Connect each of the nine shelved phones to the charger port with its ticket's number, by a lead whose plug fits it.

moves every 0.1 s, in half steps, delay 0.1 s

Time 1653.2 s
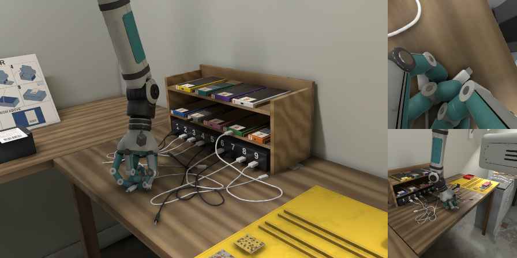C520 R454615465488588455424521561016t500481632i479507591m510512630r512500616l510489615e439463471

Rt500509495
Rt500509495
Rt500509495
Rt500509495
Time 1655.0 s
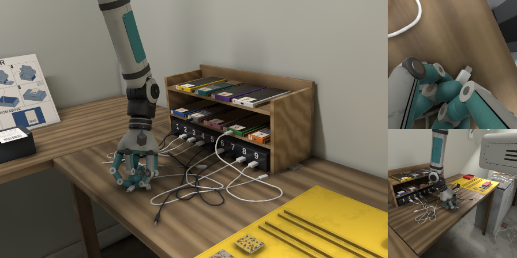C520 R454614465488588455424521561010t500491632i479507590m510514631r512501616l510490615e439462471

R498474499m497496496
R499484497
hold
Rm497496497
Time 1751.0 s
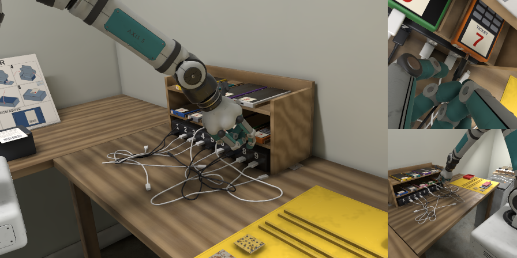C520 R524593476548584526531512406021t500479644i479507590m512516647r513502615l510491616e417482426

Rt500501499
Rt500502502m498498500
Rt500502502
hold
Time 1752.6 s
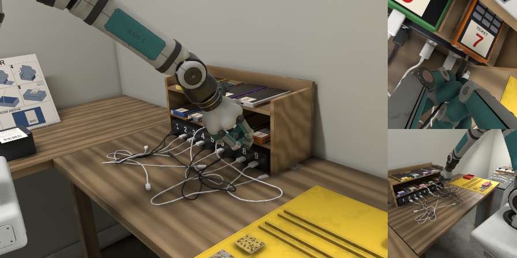C520 R524593476548584526531512406006t500493644i479507590m507510647r513503615l510492616e417483426

Rt500508496
hold
Rl502504496
hold
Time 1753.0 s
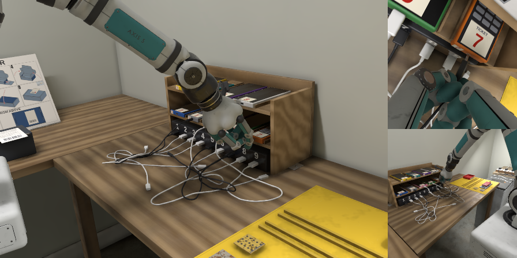C520 R524593476548584526531512406005t500495644i479507590m507511648r513503615l509492616e417483426

Rt500506496
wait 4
R498498499499498497500
R498496499497498496500
R497496501496498495500
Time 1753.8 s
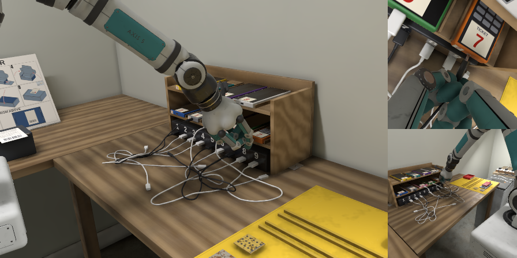C520 R524593476549583526532510406005t500495644i479507590m507511648r513503615l509492616e416482426

R497496501496498495500
R500496500495500497500
R500496500495500497500
hold
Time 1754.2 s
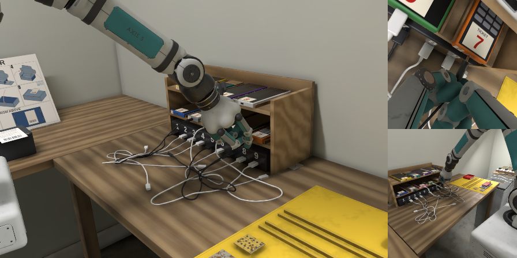C520 R524593476551583523533506406005t500495644i479507590m506511648r513503615l509492616e416482427

hold
hold
hold
R500496500498500499500
R502498501
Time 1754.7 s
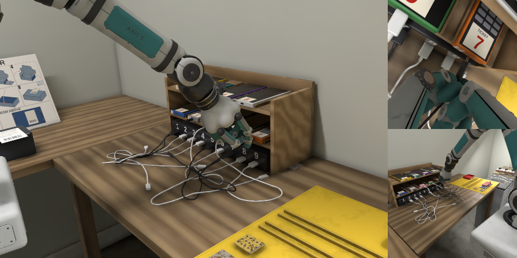C520 R524593476551583523533505406005t500495644i479507590m506511648r513503615l509492616e416482427

hold
R501500498499500497500
R503498499
R502498501
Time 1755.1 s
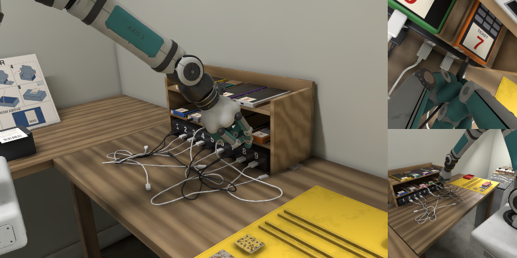C520 R524593477552583522533504406005t500495644i479507590m506511648r513503615l510492616e416482427

R502498501498500499500
R502498501
R501498503
R502498501
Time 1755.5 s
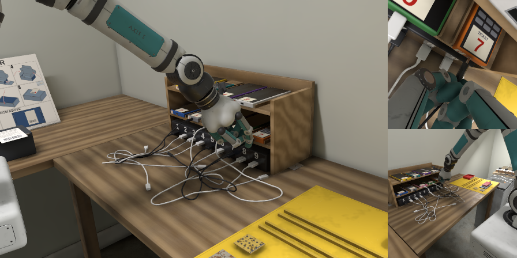C520 R524593477553583521533503406005t500495644i479507590m505512648r513503615l510492616e416483428

R503496499499500497500
R503498499
hold
hold
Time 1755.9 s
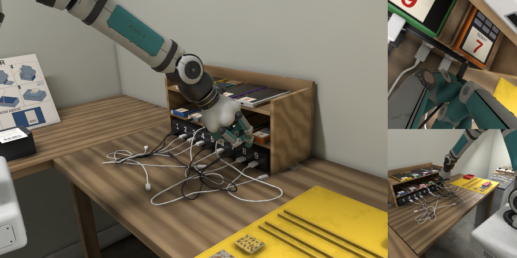C520 R525593477553582520533502406005t500495644i479507590m505512648r513503615l510492616e416483428

hold
Rt500501499r497488488l505511488
Rt500503497
R502498501498498499500t500505495
R503498499t500507494l505511488
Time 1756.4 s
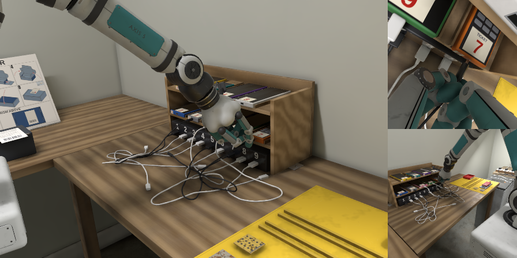C520 R525593477553582520533502406005t500495643i479507590m505512648r513503615l509492615e416483428

R503500499498500499500t500508494
Rt500508494
R502500501
hold
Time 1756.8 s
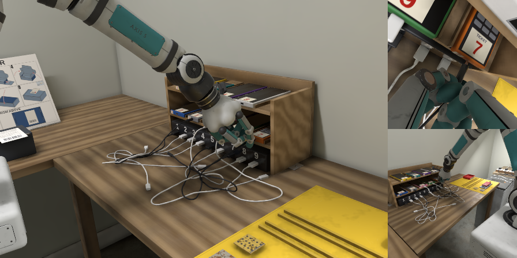C520 R525593477554582519534500406005t500497641i479507590m504513648r513503615l509492615e417483429

R501498503499500497500
Rt500504496
R502496501498500499500t500503497
Rt500502497
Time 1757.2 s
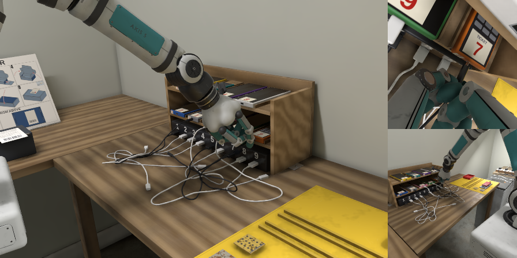C520 R525593478555582519533499406005t500497640i479507590m504514648r513503615l509492615e417483429

Rt500503496
R502500501t500504496
Rt500506494
hold
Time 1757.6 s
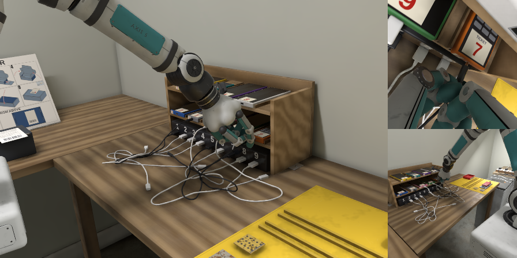C520 R526593478554582518533499406005t500497639i479507590m504514648r513503615l509492615e417483429

hold
R500498500497498496500t500503502r497485486l506513484
R498498499494496494500t500505501
R500498500494496494500t500507501
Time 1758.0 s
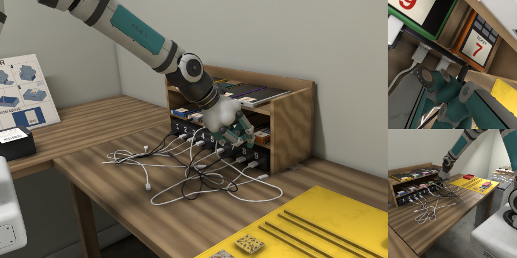C520 R526593478556581517534497406004t500497640i479507590m503514648r513503615l509492615e417483429

R500500500494496494500t500508498
R500500500492496493500
R500500500492496493500t500508494
R502500501494496494500
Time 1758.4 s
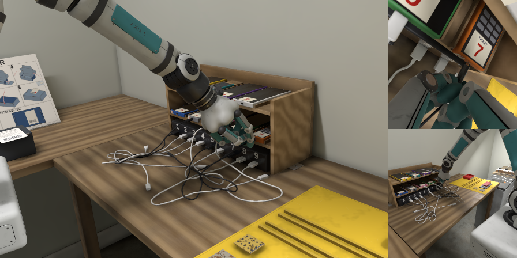C520 R525593478559580514536490407005t500497643i479507590m504514648r513503615l509493615e416483430

R501500503494496494500
R499498502496498495500
R500498500
hold
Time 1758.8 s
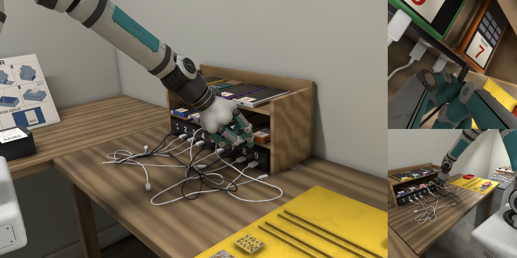C520 R525593478561578513538485409004t500498642i479507590m504514648r513503615l509493615e416483431

hold
Rt500488508m498483493
Rt500486507
Rt500485506m499483493
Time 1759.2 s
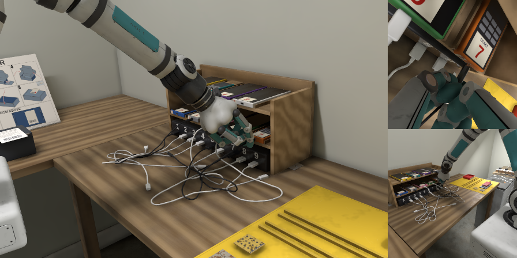C520 R525593478561578512538485409005t500493645i479507590m503511647r513503615l509493615e416483431

Rt500495500
Rt500503499
Rt500507498
Rt500506499
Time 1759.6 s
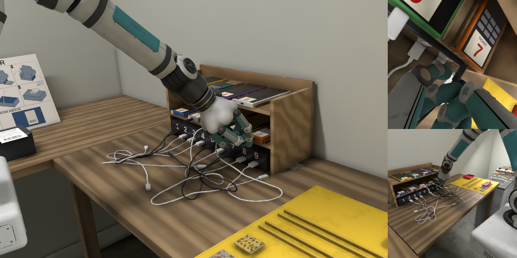C520 R526593478561578512538485409007t500488647i479507590m503508646r513503614l509492615e416483431

hold
Rt500507496
Rt500508494
Rt500506495
hold
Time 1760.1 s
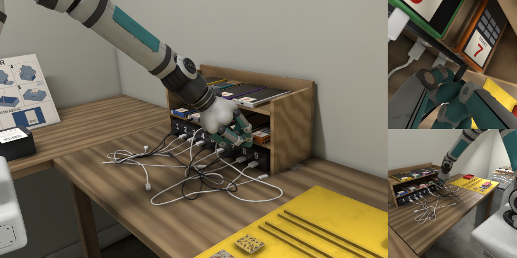C520 R526593478561578512538485409005t500491646i479507590m503508646r513503614l509492615e416483431

Rt500506495
R499496502503500502500
R500496500507500504500
R500496500507500504500
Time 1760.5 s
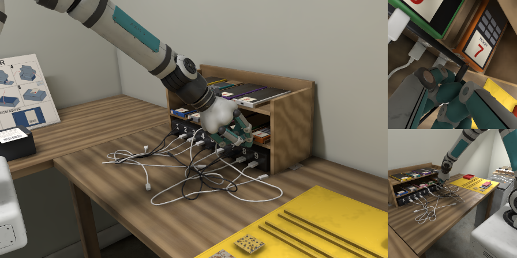C520 R526593478561579513538486408004t500492644i479507590m503508646r513503614l509492615e416483431

R500496500507500504500
R501496498509500505500
R503494499509502505500
R503494499507502504500
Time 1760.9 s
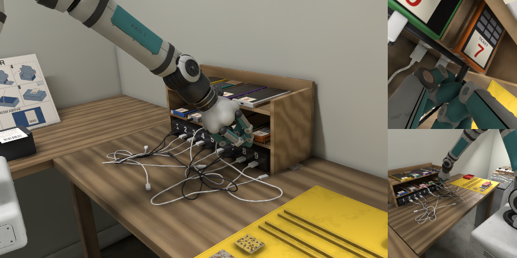C520 R526593478557580518537494408002t500494643i479507590m504506646r513503614l509492615e417483429

R501496498507500504500t500501501m498489494
R499496497507500504500t500502500m498489494
R501496498507500504500
Rt500504497m497489494
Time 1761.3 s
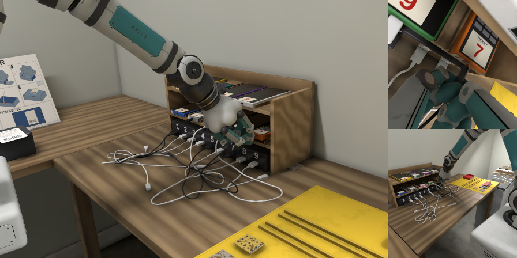C520 R526593478555581521537499407001t500495643i479507590m505504645r513503614l509492615e417483429

Rt500502497m498488493
Rt500498499m498488493
Rt500502497m498487493
Rt500504498
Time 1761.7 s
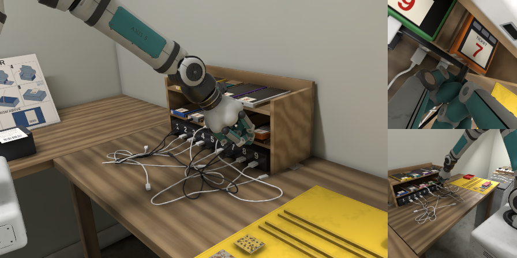C520 R527593478555581522537501407001t500494642i479507590m506502645r513503614l509492615e417483428

hold
R500496500
Rm496488492
R502498501501500498500t500502499
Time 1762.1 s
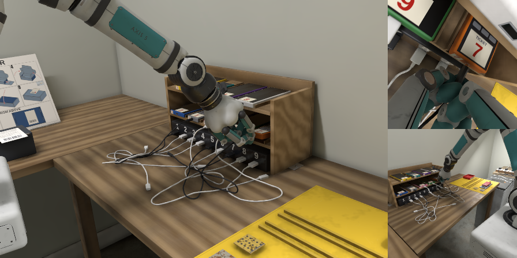C520 R527593478555581522537501407000t500495642i479507590m506502645r513503614l509492615e417483428

Rt500501500
R501498503
hold
R499498502t500502499
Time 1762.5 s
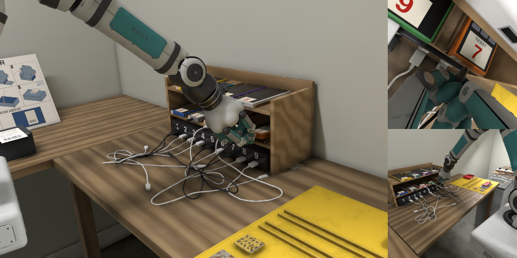C520 R527593478555580523537501407002t500494643i479507590m507502645r513503614l509492615e418483428

R499498502501500498500
R501496503
hold
R502496501
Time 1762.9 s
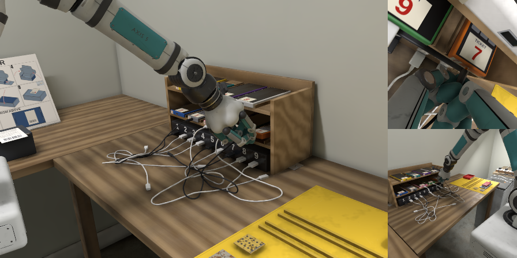C520 R528593479555580523537501407002t500494643i479507590m508502646r513503614l509492615e418484429

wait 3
R498498499t500502499
hold
R500500500
R500502500t500502500
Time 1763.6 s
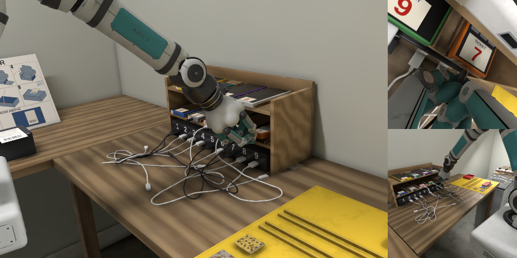C520 R528593479556580523537501407003t500494644i479507590m508502646r513503614l509492615e418484429

R498504499
R499504497
R499504497t500501500
R499504497
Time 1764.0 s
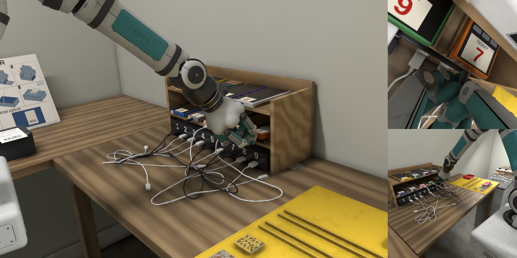C520 R528594479556580523537501407003t500494645i479507590m509501645r513503614l509492615e419484429

Rt500501500
R498502499t500501500
hold
Rt500500501
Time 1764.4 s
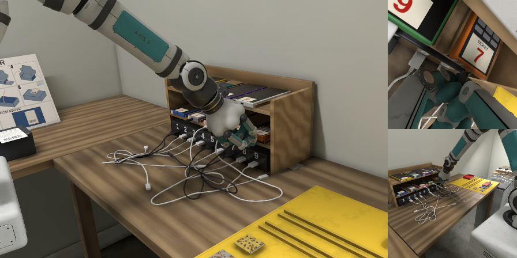C520 R528595479556580523537501407004t500493645i479507590m509501645r513503614l509492615e419484429

R499498497
hold
Rt500491500m499507500
Rt500481502m500512501
Rt500481502m501512501
Rt500482501m501512500
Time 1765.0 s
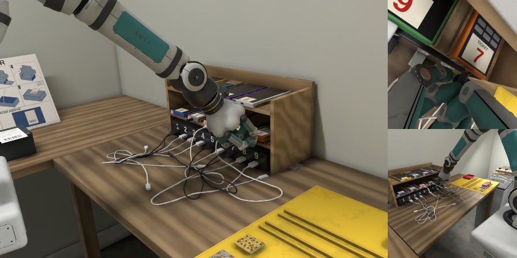C520 R528595479556580523537501407014t500480648i479507590m508508645r513503614l509492615e419484429

Rt500486499m504510500
Rt500493498m507510501
Rt500500496
hold
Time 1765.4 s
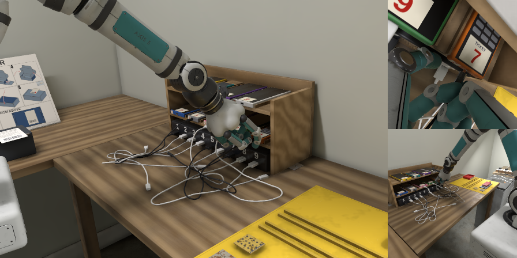C520 R528595479556580523537501407032t500465647i479507590m513519646r513503614l509492615e419484429

hold
Rm501500500
Rt500499501
Rt500498501
Rt500498501
Rt500498501
R497494496
R494490494t500499501
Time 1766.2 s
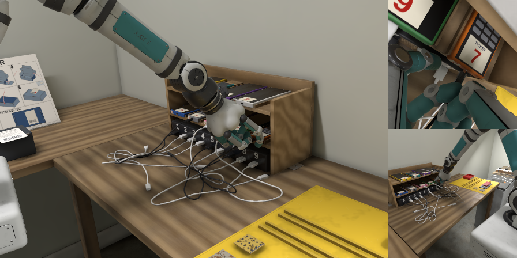C520 R528595479556580523537501407034t500465645i479507590m516522646r513503614l509492615e419484429

R490488490503502502500
R489484487503502506500
R487482486507502513500
R487484486510504519500
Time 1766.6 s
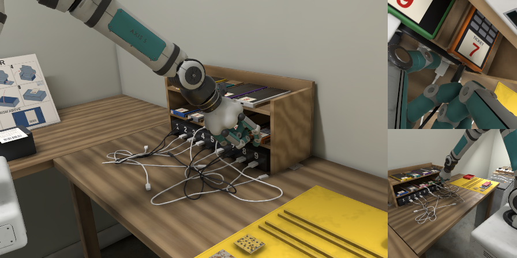C520 R526593477554581524536503407035t500464646i479507590m516522646r513503614l509492615e417483428

R489488487510504519500
R493490492508502514500
R496492495505500507500
R497496496501500503500
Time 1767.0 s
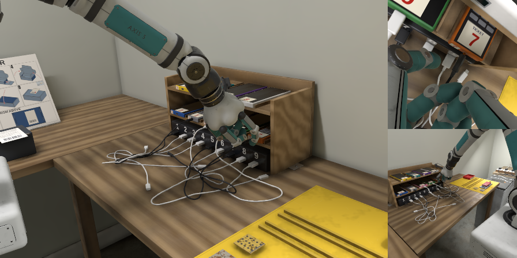C520 R524590475544585528533514407035t500464646i479507590m516522646r513503614l509492615e417482425

hold
hold
Rt500511500m496495500
Rt500512500
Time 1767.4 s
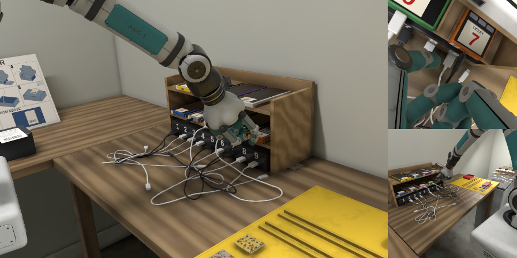C520 R524590475543586528533514407035t500464646i479507590m516522646r513503614l509492615e417482425

hold
hold
hold
Rt500501500
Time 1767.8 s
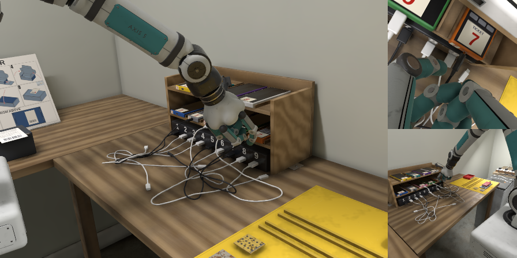C520 R524590475543586528532514407022t500477646i479507590m512517646r513503614l509492615e417482425

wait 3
R503502504500498500500
R507508508502496501500
R505510507
R503508502
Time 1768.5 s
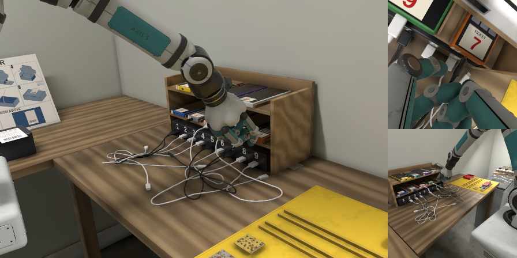C520 R525592476542586529534515407022t500477646i479507590m512517646r513503614l509492615e418483426

R500504500
hold
hold
hold
Rt500516500m494492500
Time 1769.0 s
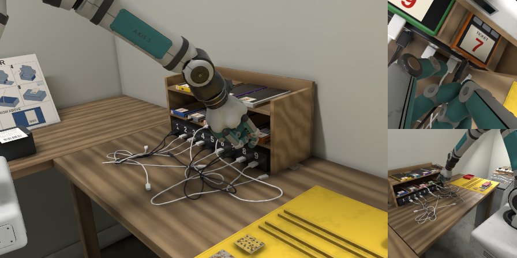C520 R525593477542586530534515407022t500477646i479507590m512517646r513503614l509492615e419484426

hold
Rm494491499
Rt500504500m494491497
Rt500506496m495493497
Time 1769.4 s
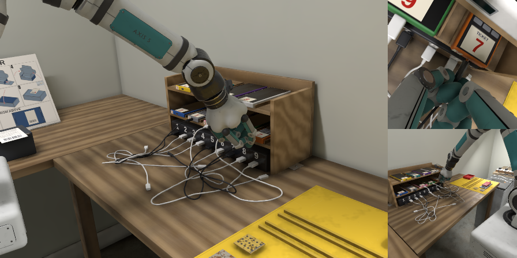C520 R525593477542586530534515407006t500491647i479507590m507509647r513503614l509492615e419484426

Rt500510492m493490494
Rm491487491
Rt500510492m491485490
Rt500508493m493488492
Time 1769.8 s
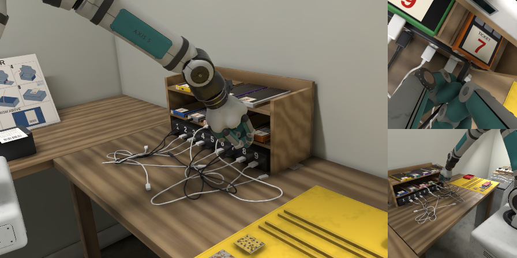C520 R525593477542586529534515407000t500496642i479507590m503505645r513503614l509492615e419484426

Rt500502499m497495497
Rm499497498
Rt500502500m499497498
Rt500501500m499497498
Rt500496500m507508501
Rt500482504
Rt500482504m506508501
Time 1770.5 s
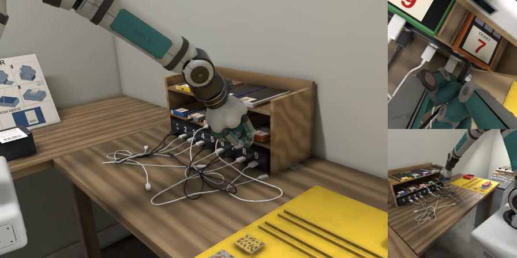C520 R525593477542586530534515407002t500495643i479507590m505507646r513503614l509492615e419484426

Rt500482503m506508500
Rt500482501m506508500
Rt500485500m504506500
Rt500492499m502503501
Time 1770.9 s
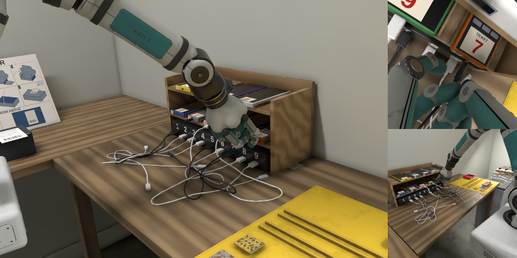C520 R525593477542586530534515407029t500469647i479507590m513518646r513503614l509492615e419484426

Rt500499497
Rt500502497
Rt500503497
Rt500504496
Rt500505496
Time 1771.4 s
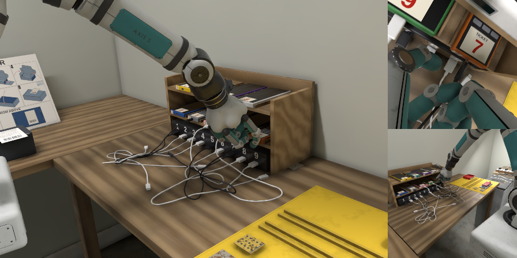C520 R525593477542586530534515407031t500468643i479507590m515520647r513503614l509492615e419484426

Rt500505496
Rt500485501m502503500
Rt500491499
hold
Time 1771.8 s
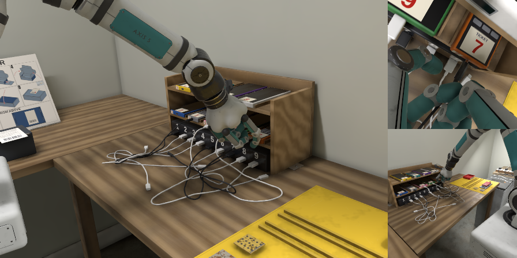C520 R525593477542586530534515407037t500461641i479507590m516522647r513503614l509492615e419484426

hold
Rt500501499
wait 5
Rt500501500m495493500
Rt500522498
hold
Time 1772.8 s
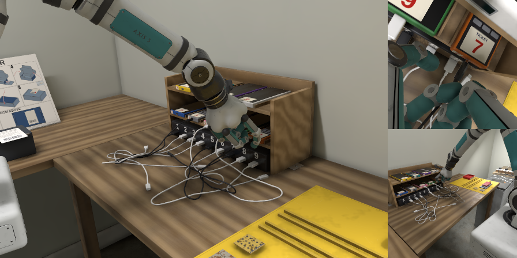C520 R525593477542586530534515407034t500463639i479507590m515521647r513503614l509492615e419484426

Rt500517499
Rt500505501
Rt500500502
Rt500499502
Rt500499502
Rt500499502
Rt500499502
Rt500499502
Rt500499501
Rt500488502m505507500
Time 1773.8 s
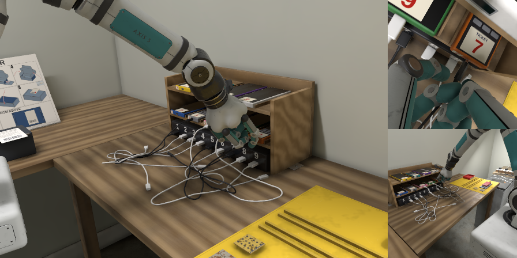C520 R525593477542586530534515407019t500482642i479507590m512516647r513503614l509492615e419484426

Rt500479502
Rt500477502
Rt500484501
Rt500491501
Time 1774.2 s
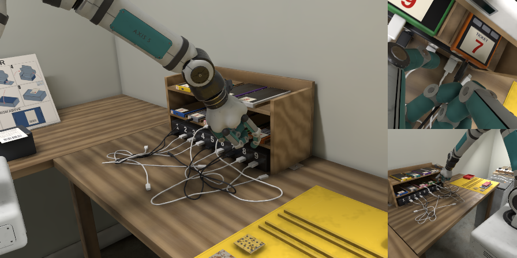C520 R525593477542586530534515407040t500458644i479507590m516523647r513503614l509492615e419484426

hold
Rt500497501
Rt500498501
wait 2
Rt500507500m495493499
Rt500523500
